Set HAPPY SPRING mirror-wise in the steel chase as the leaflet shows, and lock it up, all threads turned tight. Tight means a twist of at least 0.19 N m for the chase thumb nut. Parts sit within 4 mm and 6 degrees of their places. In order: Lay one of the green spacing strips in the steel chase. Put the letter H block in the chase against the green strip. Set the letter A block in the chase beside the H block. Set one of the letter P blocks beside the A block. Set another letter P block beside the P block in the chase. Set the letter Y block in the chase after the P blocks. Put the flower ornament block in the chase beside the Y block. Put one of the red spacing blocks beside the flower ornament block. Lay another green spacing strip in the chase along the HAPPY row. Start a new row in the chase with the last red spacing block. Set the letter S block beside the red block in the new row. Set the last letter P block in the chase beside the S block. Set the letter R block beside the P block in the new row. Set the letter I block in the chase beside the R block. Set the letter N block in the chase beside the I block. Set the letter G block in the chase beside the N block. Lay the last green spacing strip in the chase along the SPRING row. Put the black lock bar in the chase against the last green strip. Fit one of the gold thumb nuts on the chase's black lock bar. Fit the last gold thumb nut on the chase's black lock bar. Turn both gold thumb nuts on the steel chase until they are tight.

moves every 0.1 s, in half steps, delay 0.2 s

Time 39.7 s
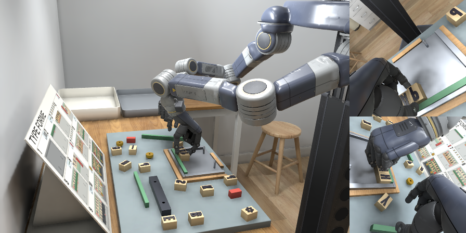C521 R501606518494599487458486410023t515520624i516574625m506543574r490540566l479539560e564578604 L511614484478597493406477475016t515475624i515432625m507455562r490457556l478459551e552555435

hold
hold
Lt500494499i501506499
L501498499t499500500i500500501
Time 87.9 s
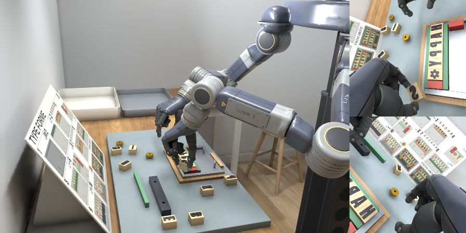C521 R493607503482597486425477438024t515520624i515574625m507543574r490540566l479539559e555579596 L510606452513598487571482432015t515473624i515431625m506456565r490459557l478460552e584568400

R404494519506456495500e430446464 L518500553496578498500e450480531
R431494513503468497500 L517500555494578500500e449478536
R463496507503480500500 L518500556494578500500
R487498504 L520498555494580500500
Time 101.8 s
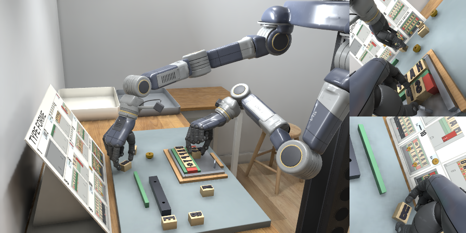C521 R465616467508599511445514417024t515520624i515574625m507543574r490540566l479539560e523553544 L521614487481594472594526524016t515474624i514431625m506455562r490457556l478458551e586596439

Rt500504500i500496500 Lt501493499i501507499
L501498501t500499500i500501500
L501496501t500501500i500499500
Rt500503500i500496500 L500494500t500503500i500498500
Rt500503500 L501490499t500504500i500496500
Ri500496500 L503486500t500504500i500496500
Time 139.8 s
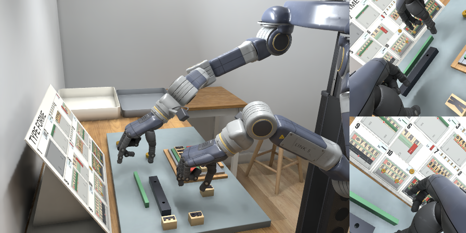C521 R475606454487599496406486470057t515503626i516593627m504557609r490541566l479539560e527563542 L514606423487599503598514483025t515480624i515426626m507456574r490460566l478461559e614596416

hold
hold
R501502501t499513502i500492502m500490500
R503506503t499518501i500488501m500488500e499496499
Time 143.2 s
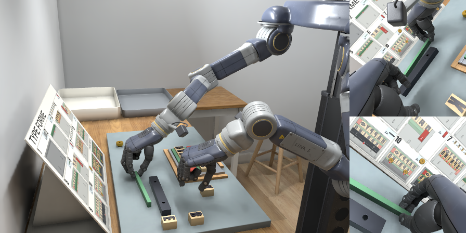C521 R475618455487599496406486470005t515536624i523555626m506556625r490541564l479539557e529567541 L514606423487599503598514483020t515478624i515429626m506456574r490460566l479461560e614596416

Rr500500497
Rr499500497l500500498
hold
Rr500501497l500500498
R501492501
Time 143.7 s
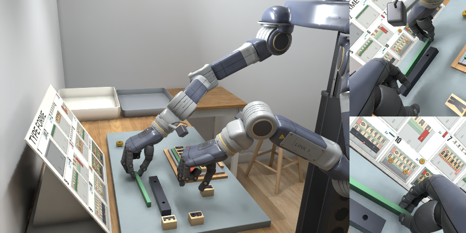C521 R475617455487599496406486470005t515536624i524555626m506556625r491541560l479540555e529567541 L514606423487599503598514483020t515478624i515429626m506456574r490460566l479461560e614596416

R501484501r500501498l500501498
R504468504
R511448509e487480509
R524444521501502501500i497489495r500501499l500501499e488484522
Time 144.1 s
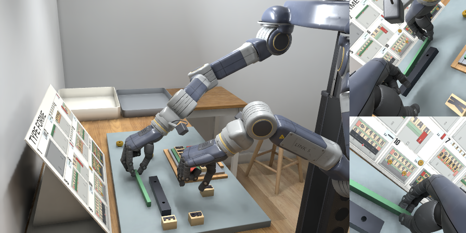C521 R475615455487599496406486470005t515536624i524555626m506556625r490541557l479541552e529566541 L514606423487599503598514483020t515478624i515429626m506456574r490460566l479461560e614596416

R543454539503502500500e492496536
R565472557504502499500e502512552
R581486572e509524564
R591496580504502499500e516530569 L496498504500498500500
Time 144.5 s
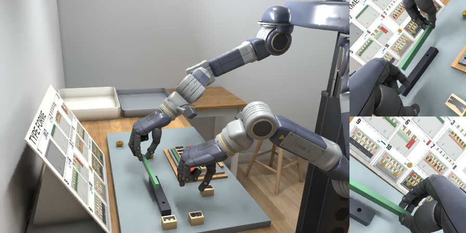C521 R482605460486599497406486470005t515536624i524555625m506556625r490542556l478542551e527564547 L514606423487599503598514483020t515478624i515429626m506456574r490460566l479461560e614596416

R595502581504502499500e522530563 L487498509500492500500
R595502581504502499500e525528561 L468500515499480501500
R595502581506504497500e527526557 L448500523499466501500
R589502578506504497500e529524550 L433498531500458500500
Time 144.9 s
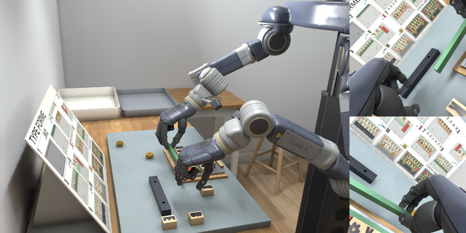C521 R501604477486599499405486471005t515536624i524555625m506556625r490542556l478542551e530570561 L512606424487599502598514488020t515478624i515429626m506456574r490460566l479461560e612596416

R583500571504502499500e527520545 L429498532500456500500
R568500557504502499500e521514535 L441498527499462501500
R546500539 L461498519499474501500
R527500521 L478498509500486503500
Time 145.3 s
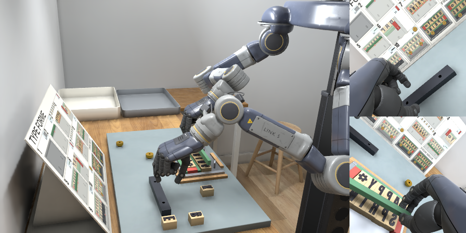C521 R520604493486599502405487473005t515536624i524555625m506556625r490542556l478542551e536575573 L497606430487599498598513518020t515478624i515429626m506456574r490460566l479461560e600593416

hold
R504500502501500499500 L500498500499498501500
hold
hold
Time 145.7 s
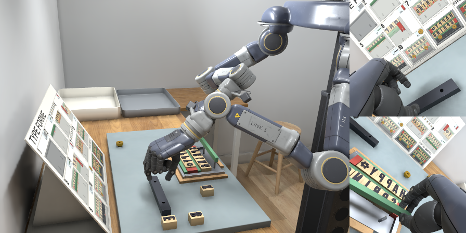C521 R524604497487599503404488473005t515536624i524555625m506556625r490542556l478542551e538577577 L493606432486599496595514527020t515478624i515429626m506456574r490460566l479461560e593591417

R500518500499500499500
R499534499499502499500
R500532500497502500500
R503522500
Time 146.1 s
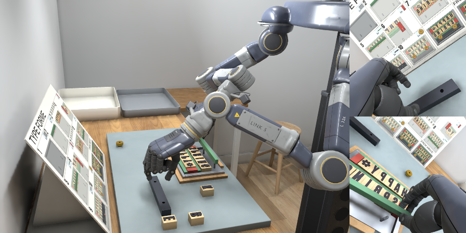C521 R524607497488599503404489473005t515536624i524555625m506556625r490542556l478542551e539577577 L493606432486599496595514527020t515478624i515429626m506456574r490460566l479461560e593591417

R503514500
R503510500
R501506499
hold
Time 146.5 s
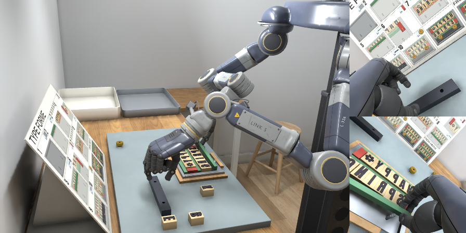C521 R524611497488599502404489474005t515536624i524555625m506556625r490542556l478542551e542579579 L493606432486599496595514527020t515478624i515429626m506456574r490460566l479461560e593591417

R501502499
R503502497
R504502496
hold
R503502497
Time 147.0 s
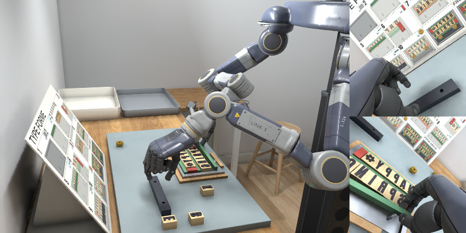C521 R524612497487599502404488474005t515536624i524555625m506556625r490542556l478542551e542579578 L493606432486599496595514527020t515478624i515429626m506456574r490460566l479461560e593591417

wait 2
Rt503520492i498490496r499501500
Rt501510497i499495498m500495498
R503500497t500499500i500501500m500501500r500499500
R503498497t500499500i500502500m500502500r501499500
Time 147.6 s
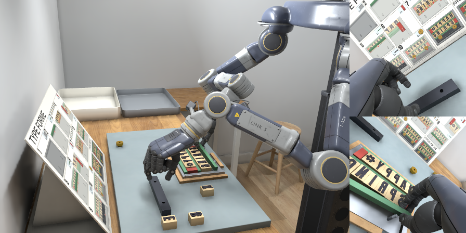C521 R524612496487599502404488474005t514536624i524555625m506556625r490542556l478542551e542579578 L493606432486599496595514527020t515478624i515429626m506456574r490460566l479461560e593591417

R503494497t500498500i500503500m500503500
R503488500t501497500i500504500m500504500e492492497
R503482500t501494500i500507500m500506500r500499502l500499502
R501474501t501497500r499499506l500499503
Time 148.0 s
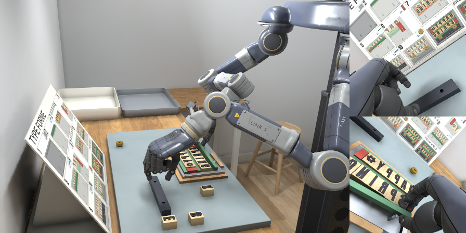C521 R524611496488599502404489474009t514533624i524557625m506558625r491542556l478542551e541579578 L493606432486599496595514527020t515478624i515429626m506456574r490460566l479461560e593591417

R503472500l501498506
R513488496497500494500l500499504
R523504496496500490500r500500502
R523510496495500491500r500500502l500500502
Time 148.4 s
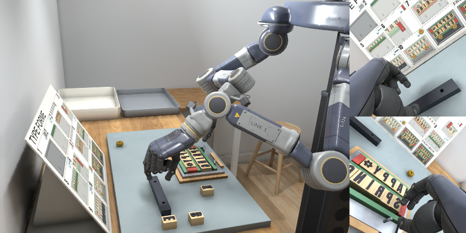C521 R524607496488599502404489474019t515529624i524563625m506563625r490541560l478541553e539578576 L493606432486599496595514527020t515478624i515429626m506456574r490460566l479461560e593591417

R517508495496500493500r500500502
R511504498r500500502
Rr500500502l501500502
R503500500
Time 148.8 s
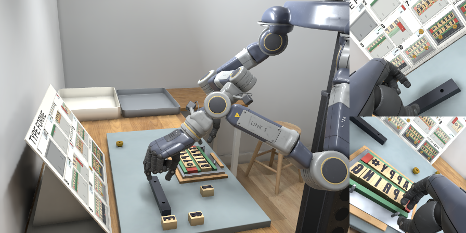C521 R528608495494600499404494474020t515530624i524564625m506564625r490541564l478540557e541580576 L493606432486599496595514527020t515478624i515429626m506456574r490460566l479461560e593591417

hold
Rr500499501l500499501
Lt500504501i500495501m500500504
Lt500514502i502487502m499499520
Lt500522501i505475500m498478542
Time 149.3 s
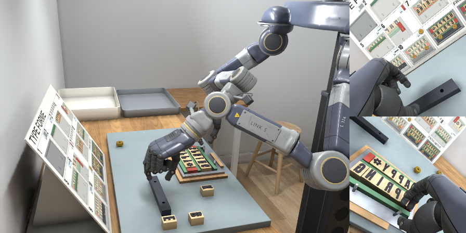C521 R529608495495600499403495474020t515530624i524564625m506564625r490540566l479539560e542580576 L493606432486599496595514527021t515478624i515428626m506456574r490460566l479461560e593591417

Lt500529498i505473498m499449545
Lt500522497i506482498m501440529
Li504490498
hold
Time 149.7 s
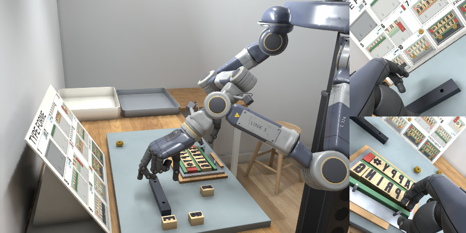C521 R529608495495600499403495474020t515530624i524564625m506564625r490540566l478539560e542580576 L493606432486599496595514527064t515499626i519404627m504436616r490460566l479461560e593591417

hold
R522502477 L503502500t500496501i500504501m500504500
R541506453e490510439 L503506500t500488502i500512501m500511500
R539516451e493510442 L503508500t500485501m500511500
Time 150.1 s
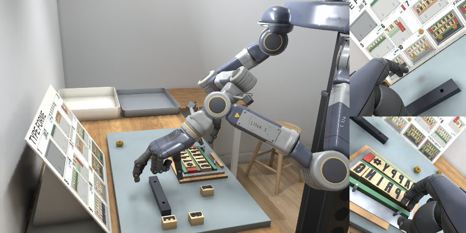C521 R529608495495600499403495474020t515530624i524564625m506564625r490540566l478539560e542580576 L493606432486599496595514527096t515512623i523395625m506395626r490460566l479461560e593591417

R529528463e502512460 L501506499t500488500i501507499m500511500
R515532478e507512483 L503506500t500491500i501507499m500511500
R505528490e506508497 L503506503t500489500i500510500m500512500
R496518496e503504506 L503506503t500487500i500511500m500512500
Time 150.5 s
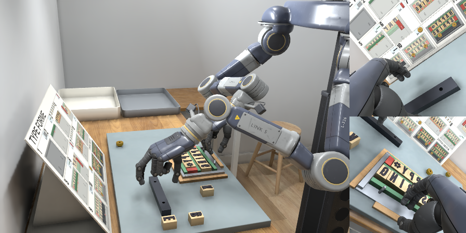C521 R537613484495600499404495474020t515530624i524564625m506564625r490540566l478539560e541583564 L493608431486599496595514527073t515496625i524408626m506408626r490460566l479461560e594592418

R490508498e500498506 L501508501i500511500m500512500
R490502498e498496504 L501512499t500491500i500511500m500511500
R490502498e497498503 L503518500501500499500t500498500i500505500m500506500
R490500498m500502501e497498503 L501524501t500497500i500505500m500503500
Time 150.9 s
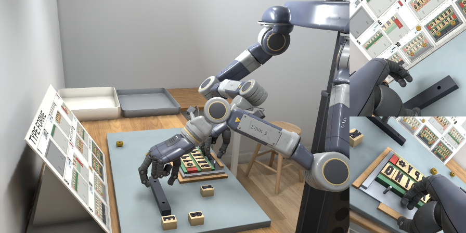C521 R535616483495600499404495474019t515530624i524564625m506563625r490540566l478539560e542584564 L493610432486599496595514527046t515483625i524422626m506423626r490460566l479461560e595592418

Rm500505502e499498501 L500528500500500500500t500501500i500502500
L500524500t500494499i500505499m500504499r500500499l500500499
Rm501508503 L501516501t500497500i500501500m500501500r499500500l500499500
R503502503m501509503 L501508501
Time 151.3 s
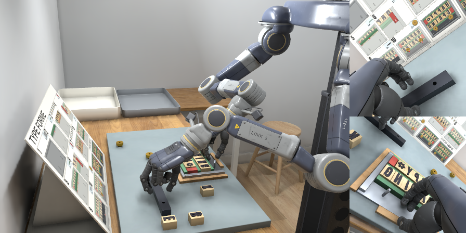C521 R534616483495600499404495474017t515529624i524564625m506560624r490540566l478539560e541583564 L493615432487599497595514527038t515481625i524428626m506428626r490460566l479461560e596593420

R508502503i500501500m501510503 L501504501l500500501
R511500503499500499500
R510496502m500508502 Lr501500500
R507486502
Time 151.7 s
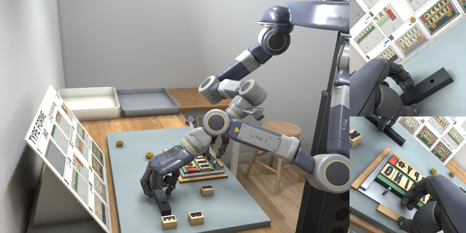C521 R535616483495600499403495474020t515529624i524564625m506564625r490540566l478539560e541584564 L493617432487599496595514527034t515478625i524429626m506429626r490460566l478461560e597594420

R504474502m500503501
R501466501m500497499
R500466500m500495499
R501478501m500495499
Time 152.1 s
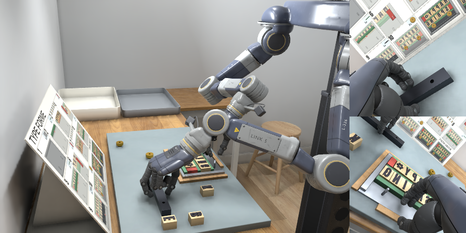C521 R536612483495600498403495474023t515530624i524564625m506570627r490540566l478539560e541584563 L493617432487599496595514527034t515478625i524429626m506429626r490460566l478461560e597594420

R501492501
hold
hold
R501494501t500492500i500508500m500508500 Lt500494500i500506500m500506500
R500490500
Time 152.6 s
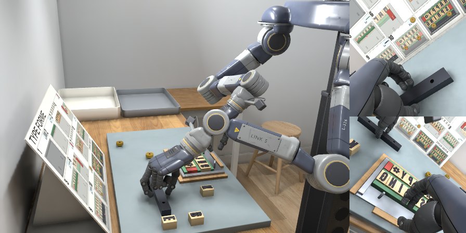C521 R536609483495600499403495474020t515530624i524565625m506565625r490540566l478539560e540583562 L493617432487599496595514527034t515478625i524429626m506429626r491460566l478461560e597594420

R493488504500496500500e488488505 Lt500494500i500506500m500506500
R480488507500492500500 Lt500494500i500507500m500506500
R451492517500482500500 Lt500499500i500507500m500501500
R421498526499472501500 Lt500494498i499504498m500503498l500500499
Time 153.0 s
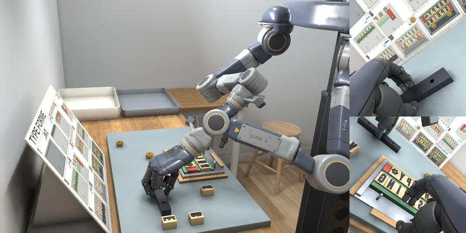C521 R535607484495600499404495473035t515522624i524572625m507572626r490540566l478539560e539582562 L493617432487599496595514527023t515472625i524434626m506434626r491460566l478461560e597594420

R398500536499462501500e505458604 L501500501t501484495i498507497m500507496r500500497l501500497
R385500539500456500500e503448599 Lt503474491i498510496m500511495
R378500540500454500500e503444584 L503490500t503473490i498512496m499511495r500500497l501499497
R378498540499454501500e500444562 L503478500i498513496m499512495r500500497l501500497
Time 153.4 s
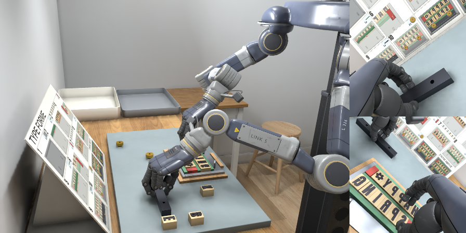C521 R516607489496600498413495451036t515522624i524572625m506573626r490540566l478539560e538576578 L493617432487599497595514527020t515471624i523437625m506436625r491460565l479461558e597594420

R378496540497454503500e492444542 L506460503
R378496540497454503500 L512452513r499500497l500500498
R375496540499456501500 L525456531r499500497l500500498
R379496536497458500500 L538470552
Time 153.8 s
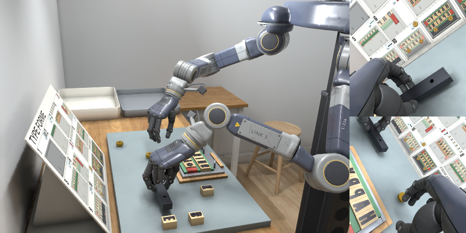C521 R493607497497600497432495427036t515522624i524572625m506573626r490540566l478539560e538563592 L493613432487599496595514527019t515470624i523437626m506437625r491460562l480461555e596594420

R392502533496462501500 L550486565r500499497l500499498
R408510529497466503500 L559494574500502497500
R429514523500470503500 L564498583
R450512516500478503500 L569500591r500499499l500499499e515516529
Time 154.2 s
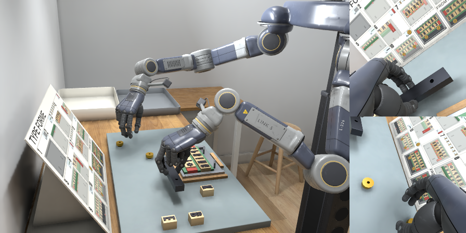C521 R464607506498600494461494408036t515522624i524572625m506573626r490540566l478539560e531558586 L502607444487599496595514527019t515470624i523437626m506437625r490460558l479460553e597595422

R471510510500488503500 L574500594
L576498596500502497500
L572498591r500499499l500499499
L565500584
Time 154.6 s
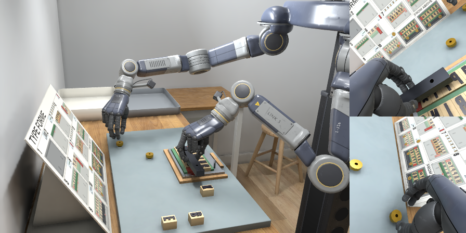C521 R454610508498600493474493404036t515522624i524572625m506573626r490540566l478539560e526557574 L517607464487599497596513526019t515470624i523437626m506437625r490459557l478459551e602600430

L552502566
L536502543e488498508
L520500522
L508498506501500499500
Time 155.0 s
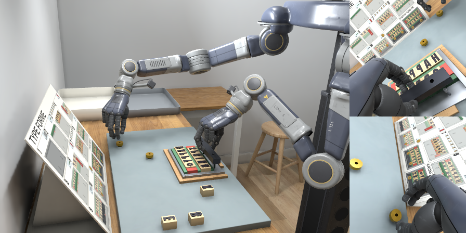C521 R454610509498600493474493404036t515522624i524572625m506573626r490540566l478539560e526557574 L530607481488599497596512525019t515470624i523437626m506437625r490458556l478458551e602602436

L503498500
R503498500
hold
hold
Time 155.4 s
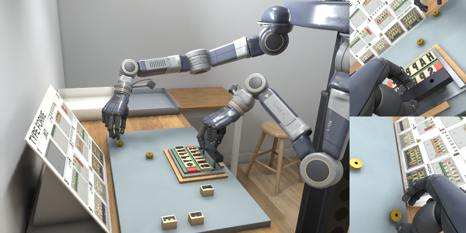C521 R454610509498600493474493404036t515522624i524572625m506573626r490540566l478539560e526557574 L531607482489599497596511526019t515470624i523437626m506437625r490458556l478458551e601601436

hold
R503496497 L503498497
hold
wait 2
L503500500501502501500
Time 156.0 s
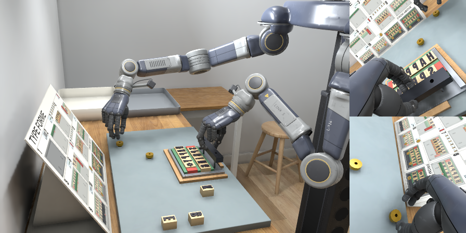C521 R454610508498600493474493404036t515522624i524572625m506573626r490540566l478539560e526557574 L531607482489599497596511526019t515470624i523437626m506437625r490458556l478458551e601601436

L503502500500504503500
L503504500500502503500
L503504500
L501504499
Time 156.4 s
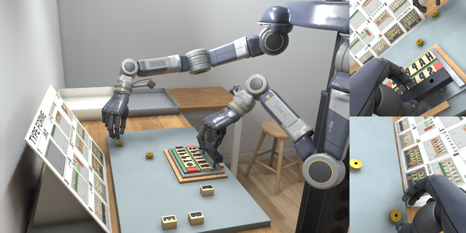C521 R454610508498600493474493404036t515522624i524572625m506573626r490540566l478539560e526557574 L531608482488599497596513524019t515470624i523437626m506437625r490458556l478458551e603602437

L501504499
L501506499
L503504500t502475491m500511496r499499500
L504502499
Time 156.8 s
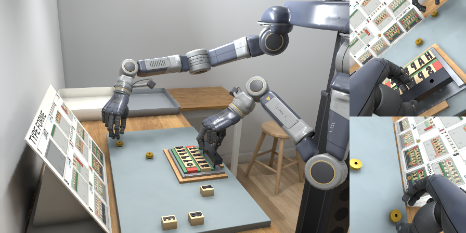C521 R454610508498600493474493404036t515522624i524572625m506573626r490540566l478539560e526557574 L531609482487599498596513524019t515470624i523437626m506437625r490458556l478458551e605602437

hold
hold
hold
L501502499
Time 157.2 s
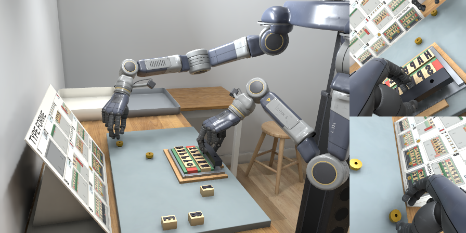C521 R454610508498600493474493404036t515522624i524572625m506573626r490540566l478539560e526557574 L531610482488599498596513524019t515470624i523437626m506436625r490457556l478458551e606603437

L503508500
L503512500
L501512499
L501508499
L503504500
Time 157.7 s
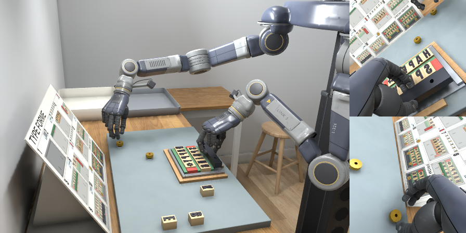C521 R454610508498600493474493404036t515522624i524572625m506573626r490540566l478539560e526557574 L531611482487599498596513524019t515470624i523437626m506436625r490457556l478458551e608603438

hold
hold
hold
Lt501487496i500507498m500506498
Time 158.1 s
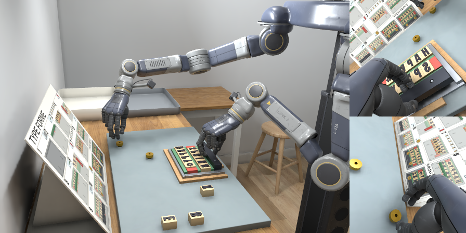C521 R454610508498600493474493404036t515522624i524572625m506573626r490540566l478539560e526557574 L531613482488599498596513524019t515470624i523437626m506436625r490457556l478458551e610604439

L501496499t500501500i500501500m500501500
L501494499t500502500i500498500m500499500
L503492500t500502500i499497500m500497500
L503488500t500502500i499496500m500496500
L503482500t500506500i500493500m500493500r500502503l500502503
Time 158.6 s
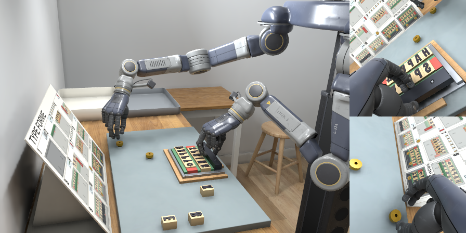C521 R454610508498600493474493404036t515522624i524572625m506573626r490540566l478539560e526557574 L531612482487599498596513524022t515473625i524436626m507436626r490457556l478458551e609604438

L501476499t500505500r500502506l500501503
L500472500500502500500i501497500r500500505l501502506
L492482500501508499500r500500503l501501503
L476492500500516497500r500500502
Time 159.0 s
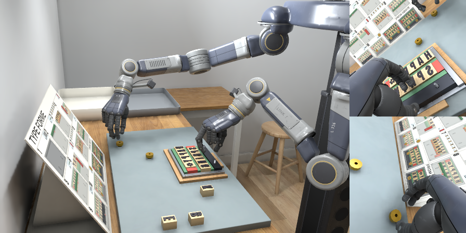C521 R454610508498600493474493404036t515522624i524572625m506573626r490540566l478539560e526557574 L531609482487599498596513524033t515477624i523429626m507430625r490459559l478459553e605602437

L452498503499530499500r500500502l500500502
L426498508499546499500r500500502e452474462
L406500507500558497500r500500502e437460451
L393500507500564497500r500500502l501500502e426448451
